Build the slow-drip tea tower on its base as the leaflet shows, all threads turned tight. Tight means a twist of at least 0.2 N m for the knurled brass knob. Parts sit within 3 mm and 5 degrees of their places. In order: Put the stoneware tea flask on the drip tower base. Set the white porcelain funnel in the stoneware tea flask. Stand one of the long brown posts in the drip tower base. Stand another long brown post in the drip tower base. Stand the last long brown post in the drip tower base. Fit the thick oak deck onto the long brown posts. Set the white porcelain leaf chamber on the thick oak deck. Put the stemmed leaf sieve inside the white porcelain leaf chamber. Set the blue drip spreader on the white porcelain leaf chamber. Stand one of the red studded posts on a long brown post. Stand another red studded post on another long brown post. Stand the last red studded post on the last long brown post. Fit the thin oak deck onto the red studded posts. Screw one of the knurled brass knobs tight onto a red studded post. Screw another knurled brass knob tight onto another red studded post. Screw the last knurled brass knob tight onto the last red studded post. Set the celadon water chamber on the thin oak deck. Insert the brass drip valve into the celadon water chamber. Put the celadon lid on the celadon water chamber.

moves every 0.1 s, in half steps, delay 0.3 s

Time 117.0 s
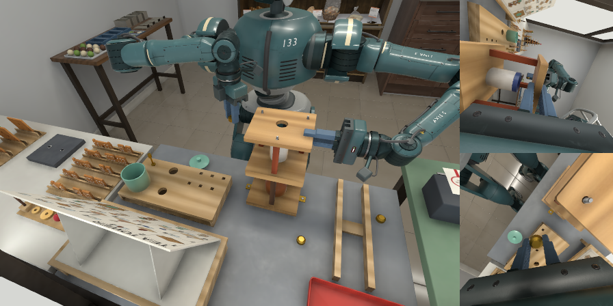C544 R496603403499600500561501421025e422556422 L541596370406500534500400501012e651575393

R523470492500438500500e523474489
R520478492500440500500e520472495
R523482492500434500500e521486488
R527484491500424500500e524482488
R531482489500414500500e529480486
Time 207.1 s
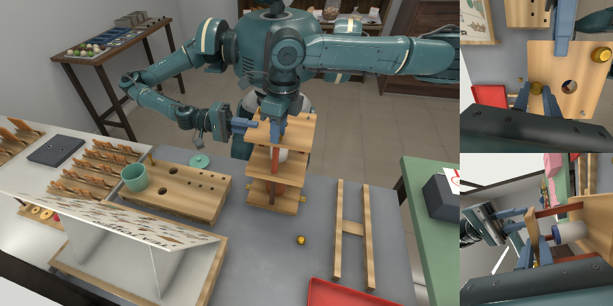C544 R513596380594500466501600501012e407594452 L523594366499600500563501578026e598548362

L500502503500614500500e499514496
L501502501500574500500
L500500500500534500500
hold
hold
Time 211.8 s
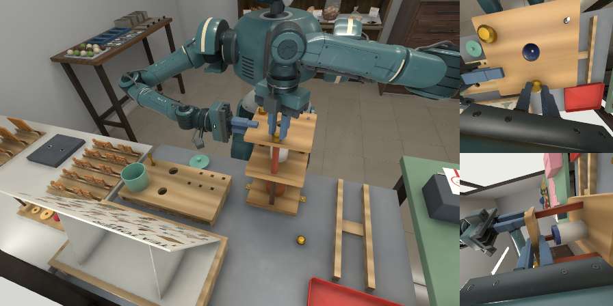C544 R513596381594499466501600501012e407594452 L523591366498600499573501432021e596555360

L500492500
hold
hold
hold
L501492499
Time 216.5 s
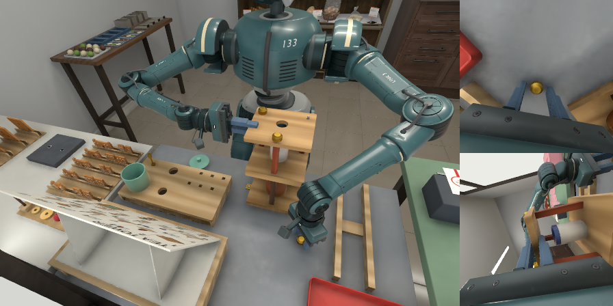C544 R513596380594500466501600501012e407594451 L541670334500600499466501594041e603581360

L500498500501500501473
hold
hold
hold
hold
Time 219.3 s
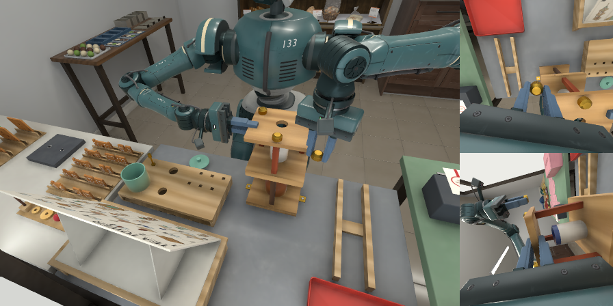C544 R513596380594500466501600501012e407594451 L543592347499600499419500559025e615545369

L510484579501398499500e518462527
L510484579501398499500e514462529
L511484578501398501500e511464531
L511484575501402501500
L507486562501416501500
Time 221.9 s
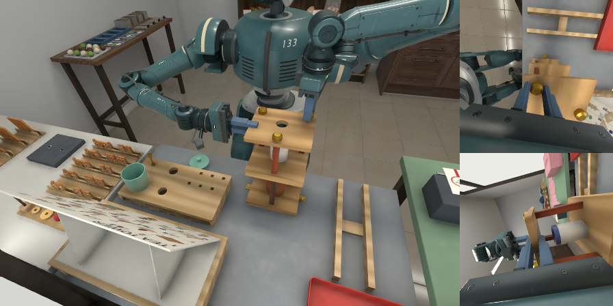C544 R513596380594500466501600501012e407594451 L547593385500600499451499413025e622531380

L500504500500600500500
L501504501500622500500
L501504501500622500500e503528483
L500504500500624500500
L500504500500624500500
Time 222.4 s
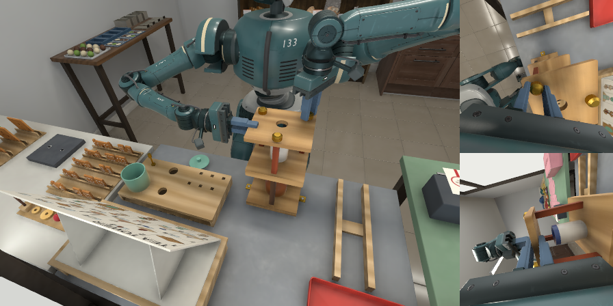C544 R513596380594500466501600501012e407594452 L547593385500600499417499444025e622533379

L501504499500624500500e500526486
L501506499500624500500
L500504500500624500500
L500504500500624500500e497524486
L500504500500624500500
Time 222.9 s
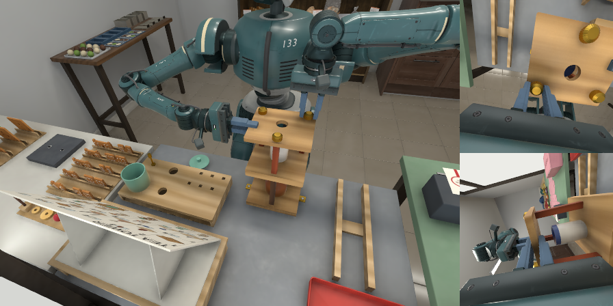C544 R513596380594500466501600501012e407594451 L547593385499600499413500550025e622540375

L500504500500624500500
L500504500501624499500e496524487
L501504499501624499500
L500504500500624500500
L500504500500624500500e493522490
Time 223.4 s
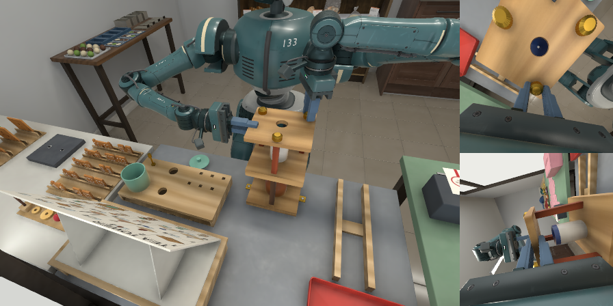C544 R513596380594500466501600501012e407594452 L547593385499600499507501600025e621546371

L500504500500624500500
L500504500500624500500
L500506500500624500500e493522490
L500506500500624500500
L500504500500624500500
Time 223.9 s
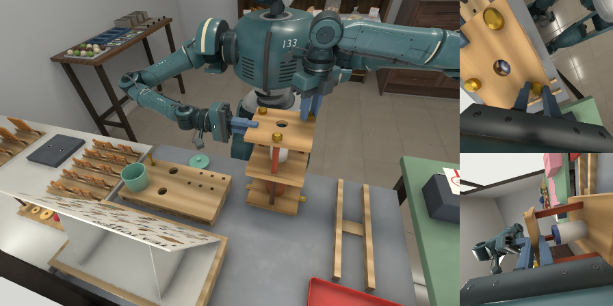C544 R513596381594500466501600501012e407594451 L547593385499600500593501537025e619552368

L500504500500624500500e490526490
L500506500500624500500e497508497
L501504501500624500500e500502500
L501504501500624500500
L501504501500616500500e492518494
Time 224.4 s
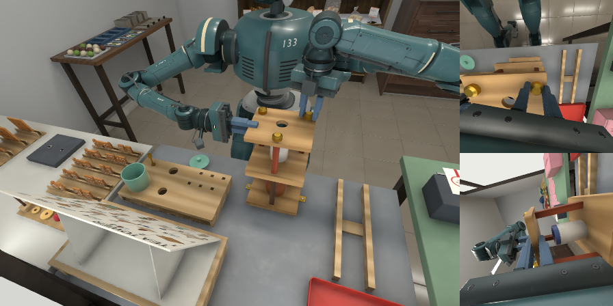C544 R513596380594500466501600501012e407594452 L547593385499600500574500432025e617558365

L500504500499574499500
hold
L500504500500506500500
hold
hold
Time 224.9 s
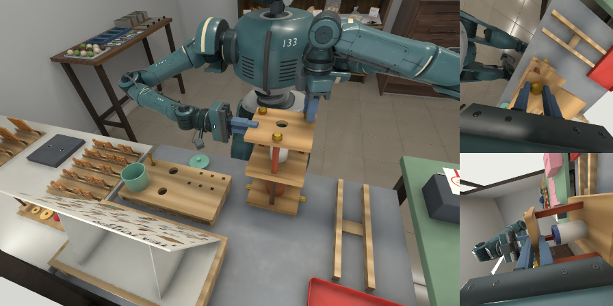C544 R513596380594499466501600501012e407594452 L547593385500600499495499400025e616560365

L501504501500500500510
hold
L500504500
hold
L500500500500492500500
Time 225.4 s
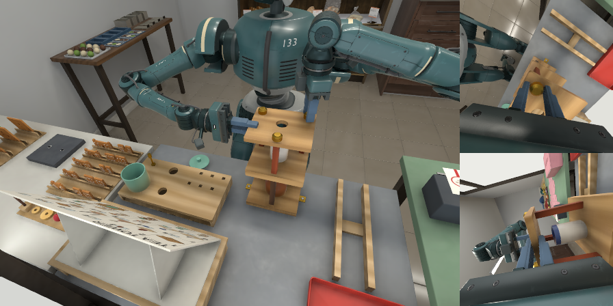C544 R513596380594499466501600501012e407594452 L547594385499600499494499400034e616560365

L500498500500452500500
L500496500501408499500e508480506
L500498500501384499500
L500498500500380500500
L500500500500380500500e510476510
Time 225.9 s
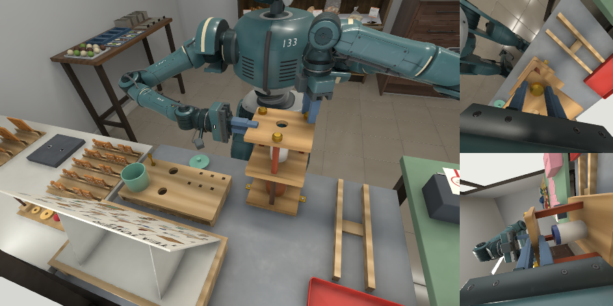C544 R513596380594500466501600501012e407594452 L547594385500600499518499402035e616560365

L501500499500380500500
L500500500500380500500
L500500500500380500500e508476511
L500500500500380500500
L500500500499380501500
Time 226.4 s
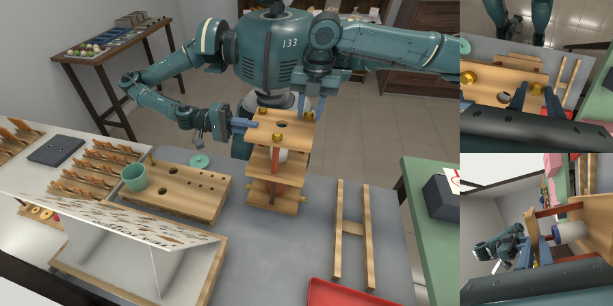C544 R513596380594500466501600501012e407594452 L547594385500600500596500471035e619554367

L500500500500380500500e508478511
L500500500500380500500
L500498500500380500500
L500500500500380500500e507476513
L500500500500380500500
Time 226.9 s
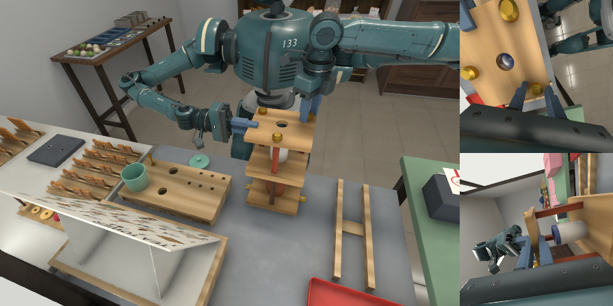C544 R513596380594500466501600501012e407594451 L547594385499600500569501572035e620548370

L500500500500380500500
L500500500500380500500e504476513
L500500500500380500500
L501500501500380500500
L500500500500380500500e502474517
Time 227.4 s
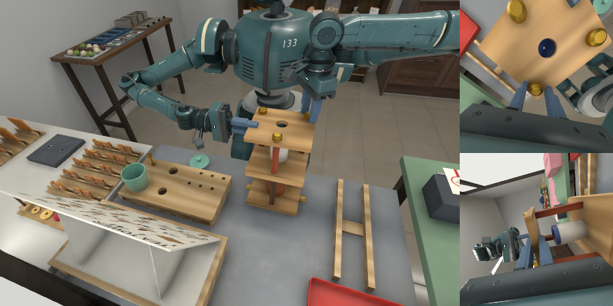C544 R513596380594500466501600501012e407594452 L547594385499600500467500594035e622542373

L500500500500380500500
L500500500499380499500
L500500500500380500500e497470520
L500500500500380500500
L500500500500380500500
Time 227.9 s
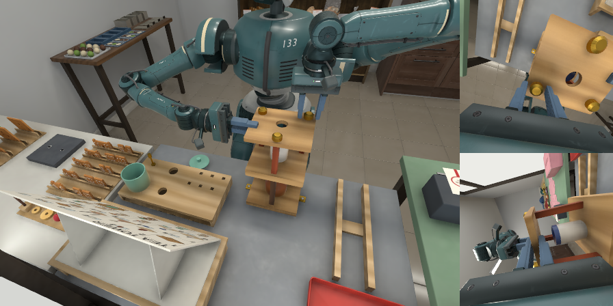C544 R513596380594499466501600501012e407594452 L547594385499600499401499513035e622536377

L500500500500388500479
L500500500500430500500
L500500500500474500500
hold
L500500500500508500500
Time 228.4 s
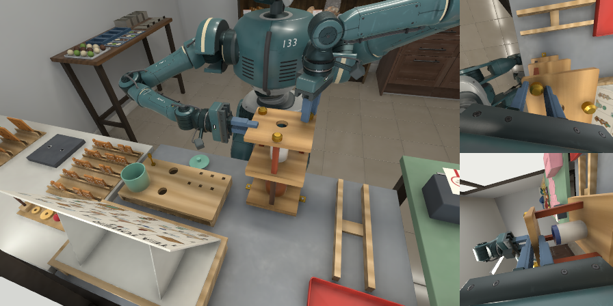C544 R513596380594500466501600501012e407594452 L547594385500600499439499421028e622528382

L500500500500550500500e500508494
L500500500500594500500
L500500500500616500500
L500500500500620500500e502526482
L500500500500620500500
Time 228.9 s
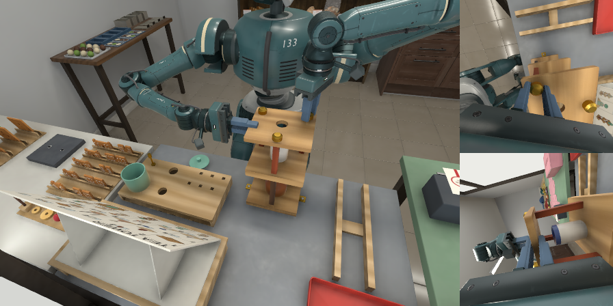C544 R513596380594499466501600501012e407594452 L547594385500600499425499434025e622528382

L500500500500620500500
L500500500500620500500e499526484
L500500500500620500500
L500500500500620500500
L500500500500620500500e499522487
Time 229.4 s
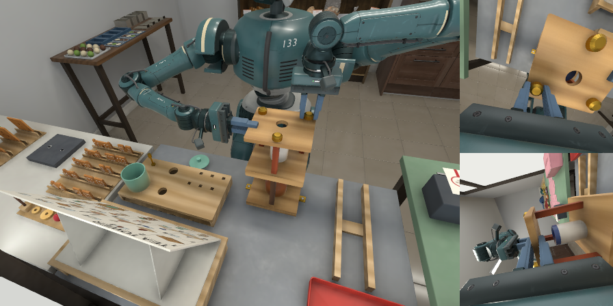C544 R513596380594500466501600501012e407594452 L547594385500600499407500537025e622536377

L500500500500620500500
L500500500500620500500
L500500500500620500500e497522489
L500500500500620500500
L499500501500620500500
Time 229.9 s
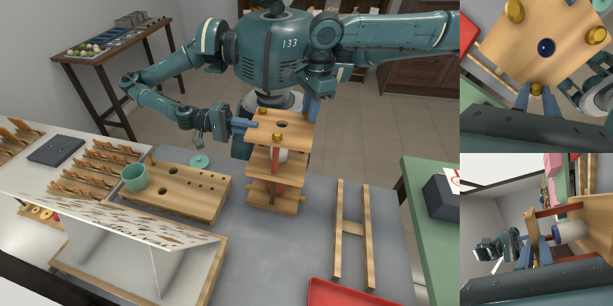C544 R513596380594499466501600501012e407594452 L547594385499600499491501600025e622542373

L499500501500620500500e495520489
L500500500500620500500
L501500501500620500500e496522490
L500500500500620500500
L500500500501620499500e493518490
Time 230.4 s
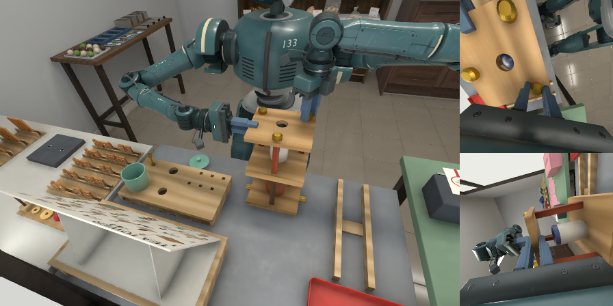C544 R513596380594500467501600501012e407594451 L547594385499600499585501553025e620549370

L500500500501620499500
L500500500500620500500
L500500500500620500500e492520491
L500500500500622500500
L499500501500622500500
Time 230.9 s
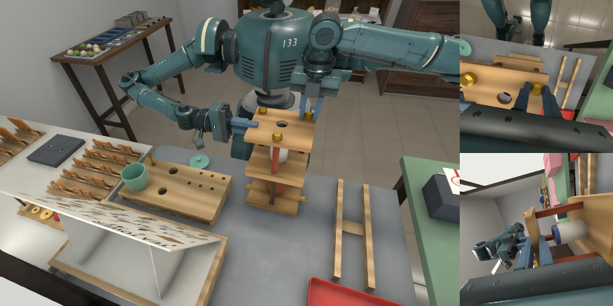C544 R513596380594499466501600501012e407594451 L547594385500600500586500449025e619554367

L499500501500612500500e495520491
L499500501501570501500
L500500500501526501500
hold
hold
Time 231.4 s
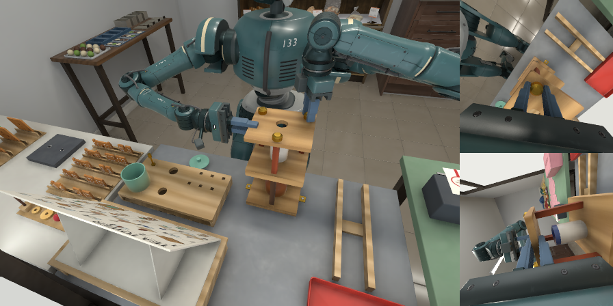C544 R513596380594499466501600501012e407594452 L547594385500600499499499400025e616560365

L499500501500500500510
hold
hold
hold
L500500500500492500500
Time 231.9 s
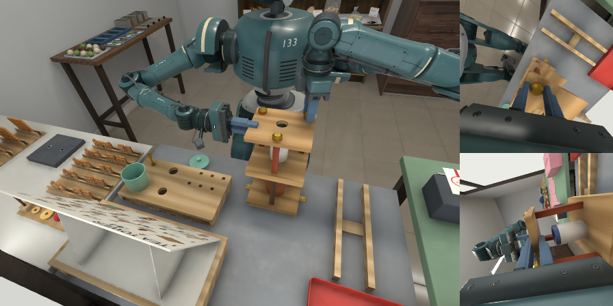C544 R513596380594499466501600501012e407594452 L547594385500600499494499400033e616561364

L503500500500452500500
L503498500500406500500
L500498500500384500500e510474510
L500500500500380500500
L500500500500380500500
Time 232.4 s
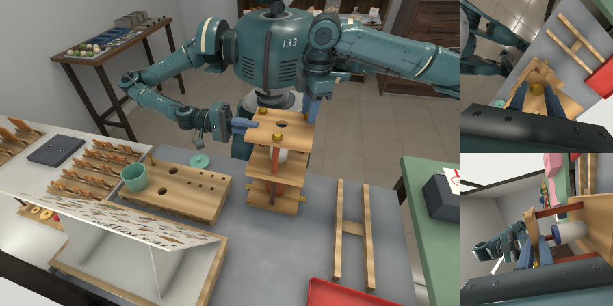C544 R513596380594499466501600501012e407594452 L547594385500600500518500402035e616560365

L500500500500380500500e510476510
L500500500500380500500
L500500500500380500500
L500500500500380500500e510476510
L500500500500380500500
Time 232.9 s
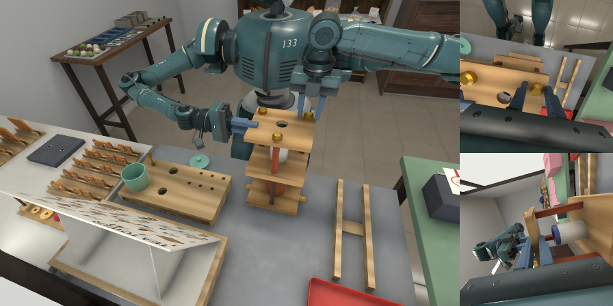C544 R513596380594500466501600501012e407594451 L547594385500600499596500471035e619554367

L500498500500380500500
L500500500500380500500e508478511
L500500500499380501500
L500500500499380501500
L500500500500380500500e507476513
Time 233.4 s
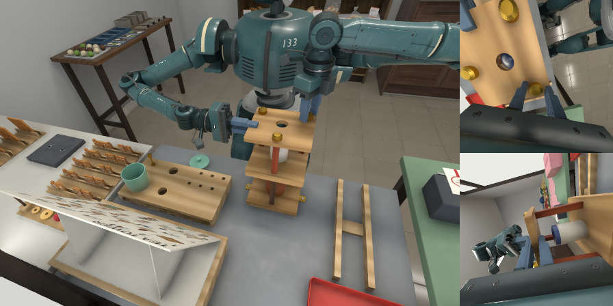C544 R513596380594499466501600501012e407594452 L547594385500600500569501572035e620548370

L500500500501380501500
L500498500500380500500
L500500500500380500500e503474514
L500500500500380500500
L500500500500380500500
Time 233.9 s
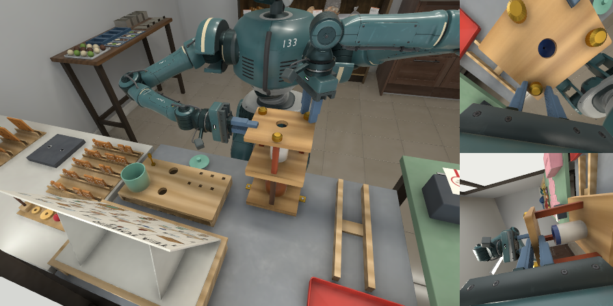C544 R513596380594499466501600501012e407594452 L547594385499600499467500594035e622542373

L500500500500380500500e500474517
L500500500500380500500
L500500500500380500500
L500500500500380500500e498472518
L500500500500380500500
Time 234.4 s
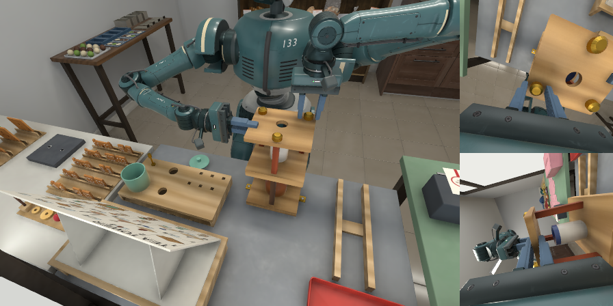C544 R513596380594499466501600501012e407594452 L547594385499600499401500513035e622535377

L500498500500388500479
L500500500500430500500
L500500500500474500500
hold
L501500501500508500500
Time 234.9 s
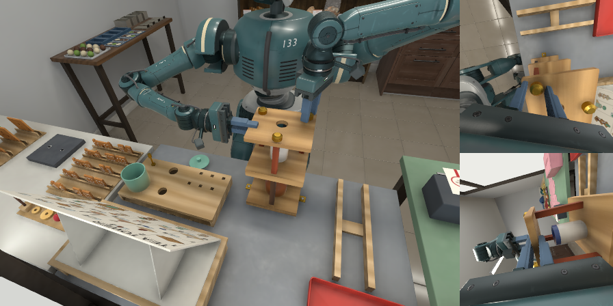C544 R513596380594499466501600501012e407594452 L547594385500600499439499421031e622529382

L501500501500550500500e502508496
L500500500500594500500
L500500500501616499500
L500500500501620499500e500526480
L500500500500620500500
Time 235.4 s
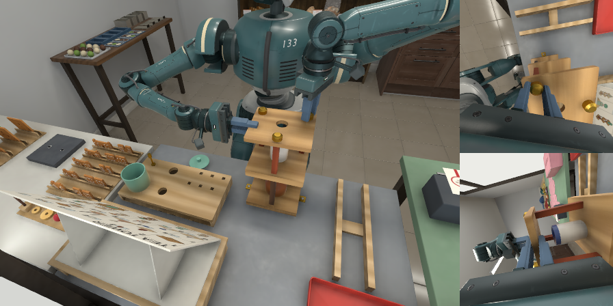C544 R513596380594499466501600501012e407594452 L547594385499600499425499434025e622529382

L500500500500620500500
L500500500500620500500e499524484
L500500500500620500500
L500500500500620500500
L500500500500620500500e499522487
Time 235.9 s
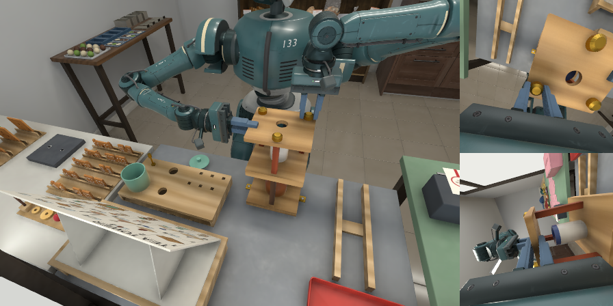C544 R513596380594499466501600501012e407594452 L547594385499600499407500537025e622536377

L500500500500620500500
L500500500500620500500
L500500500500620500500e497520489
L500500500501620501500
L499500501501620501500
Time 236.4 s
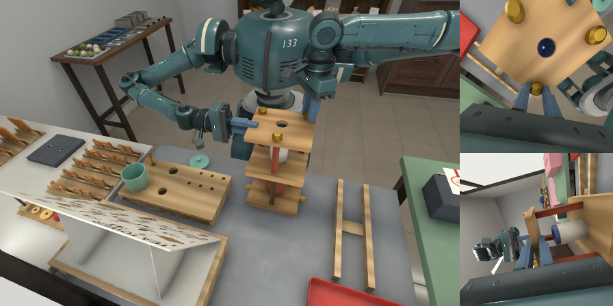C544 R513596380594499467501600501012e407594452 L547594385500600499491501600025e621542373

L499500501500620500500e495520489
L499500501500620500500
L500500500500620500500
L500500500501620501500e497522491
L501500501501620501500
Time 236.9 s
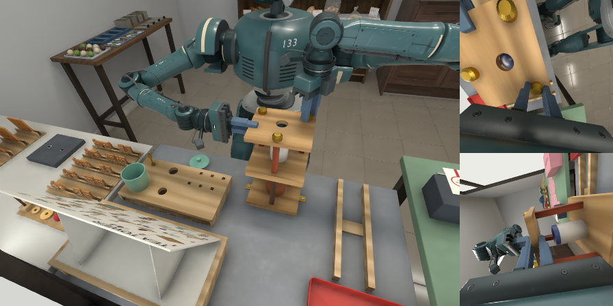C544 R513596380594499467501600501012e407594452 L547594385500600499585501553025e620548370

L500500503500620500500
L499500501500622500500e493520490
L500500500500622500500
L500500500500620500500
L500500500500620500500e492524491
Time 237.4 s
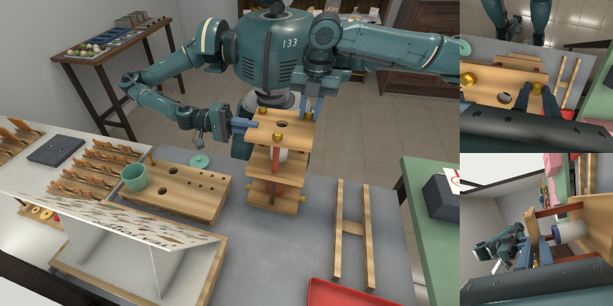C544 R513596380594499467501600501012e407594451 L547594385500600499586500449025e619555367

L499500501501612501500
L499500501501572501500
hold
hold
hold
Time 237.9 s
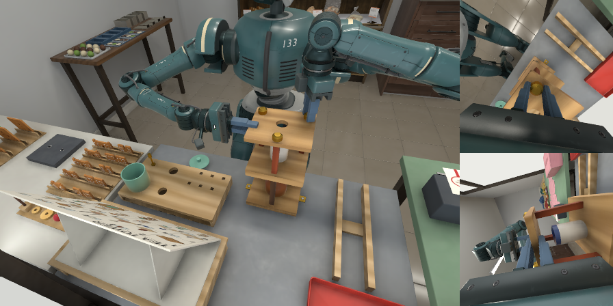C544 R513596380594499467501600501012e407594451 L547594385500600499499499400025e616560365

L500500500500500500510
hold
hold
hold
L500500500500474500500
L500498500500426500500e510478507
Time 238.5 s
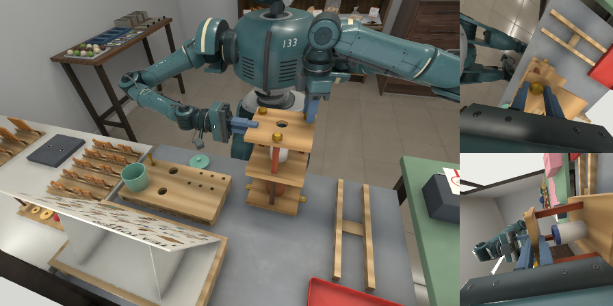C544 R513596380594499466501600501012e407594451 L547594385500600499494499400035e616561364

L501498501500392500500
L501498501500382500500
L500500500501380501500
L501500499500380500500e511474512
L500500500500380500500
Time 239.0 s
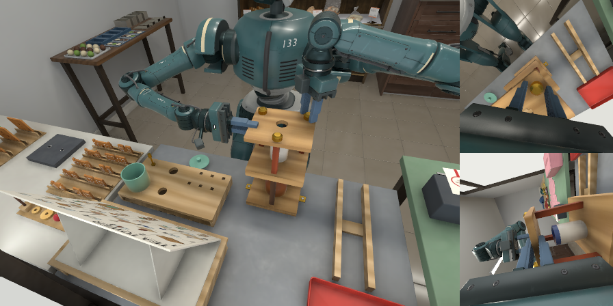C544 R513596380594499466501600501012e407594452 L547594385500600499539499408035e617558365

L500500500500380500500
L500500500501380501500e508480511
L500500500500380500500
L500500500500380500500
L500500500500380500500e507474513
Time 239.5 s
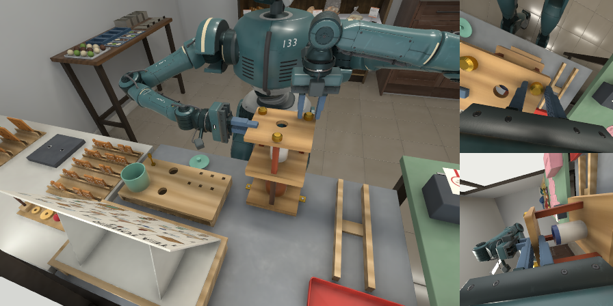C544 R513596380594499466501600501012e407594452 L547594385500600499600500493035e619552368

L500500500500380500500
L500500500500380500500
L500500500500380500500
L500500500500380500500e505474514
L500498500500380500500
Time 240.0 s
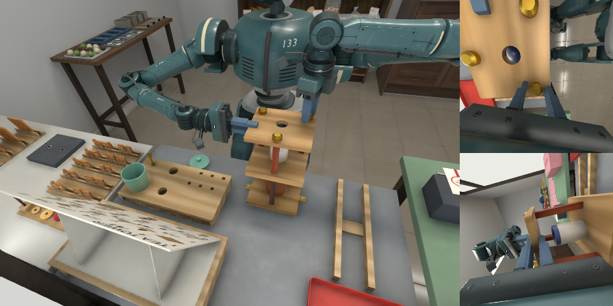C544 R513596380594500466501600501012e407594452 L547594385499600500552501586035e621546371

L500498500500380500500
L500500500500380500500e503476514
L500500500500380500500
L500500500499380499500
L500500500500380500500e500472517
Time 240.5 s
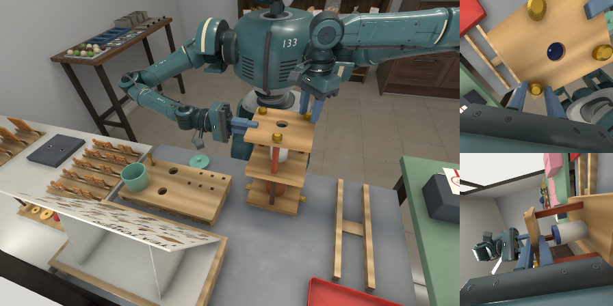C544 R513596380594499466501600501012e407594452 L547594385499600500447500585035e622540374

L500500500500380500500
L500500500500380500500
L500500500500380500500e498472521
L500500500500380500500
L500500500500406500479
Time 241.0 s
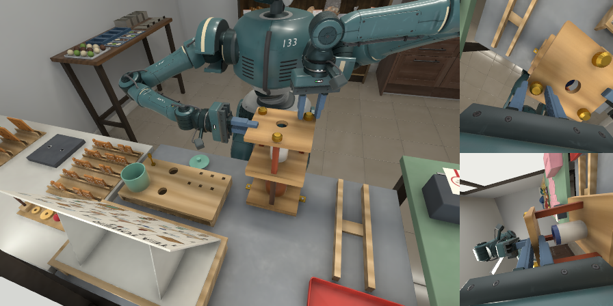C544 R513596380594500466501600501012e407594452 L547594385499600499400499491035e622533378

L500500500500454500500
hold
hold
L500500500500526500500
L500500500500574500500
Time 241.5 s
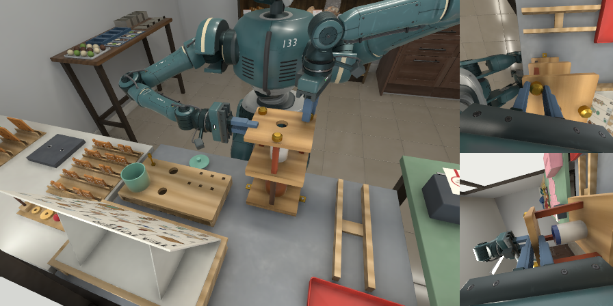C544 R513596380594499466501600501012e407594452 L547594385500600499442499418025e622528383

L500500500500608500500e502522484
L500500500500618500500
L500500500500620500500
L500500500500620500500
L500500500500620500500e500522486
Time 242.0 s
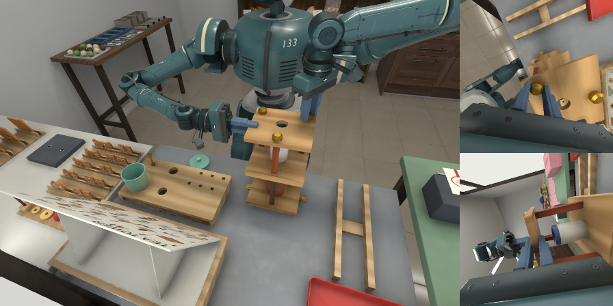C544 R513596380594500466501600501012e407594452 L547594385500600499412499452025e622531380

L500500500500620500500
L500500500500620500500
L500500500500620500500e500524486
L500500500500620500500
L499500501500620500500
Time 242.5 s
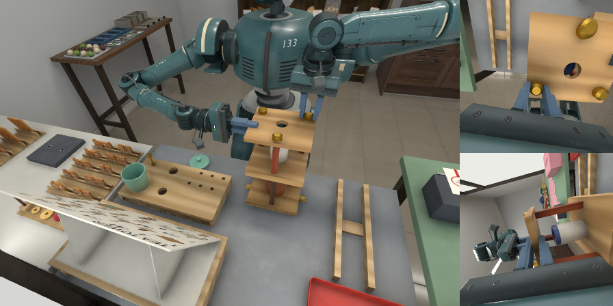C544 R513596380594499466501600501012e407594452 L547594385500600499417500556025e622538376

L500500500501620501500e497522489
L500500500501620501500
L500500500500620500500
L499500501500620500500e496520490
L499500501500620500500
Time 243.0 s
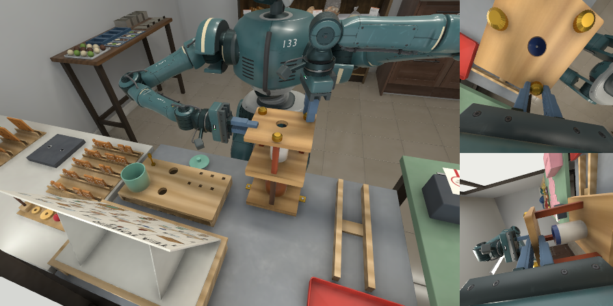C544 R513596380594499466501600501012e407594452 L547594385500600499513501599025e621544372

L500500500500622500500
L500500500501622501500e496524490
L500500500500620500500
L500500500500620500500
L500500500500620500500e495520491
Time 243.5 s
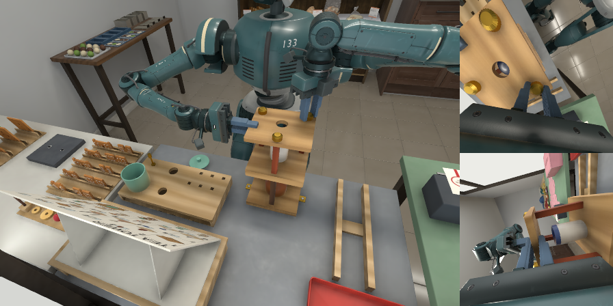C544 R513596380594499467501600501012e407594451 L547594385500600499594501533025e620551369

L500500500500620500500
L500500503500620500500
L499500501500620500500e492520491
L499500501500620500500
L500500500501594501500
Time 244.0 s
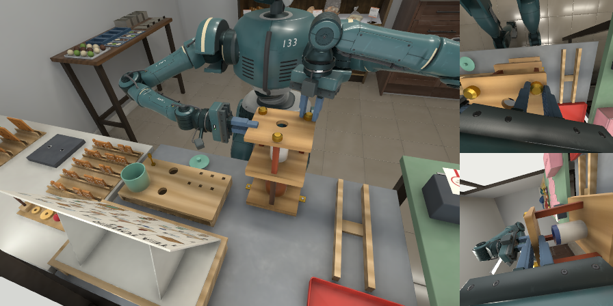C544 R513596380594500466501600501012e407594451 L547594385500600499572500431025e618556366

L500500500501548501500
hold
hold
L499500501501500499510
hold
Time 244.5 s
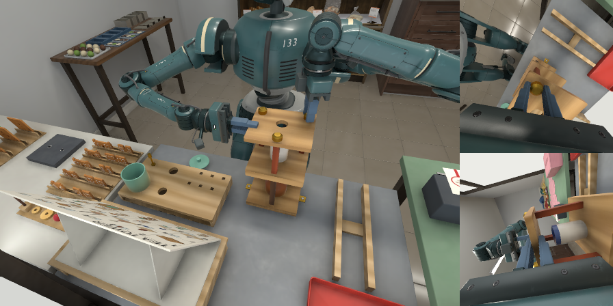C544 R513596380594500466501600501012e407594451 L547594385499600499494499400025e616561364

hold
hold
L501500499500492500500
L501498499500450500500e508486506
L500498500500408500500
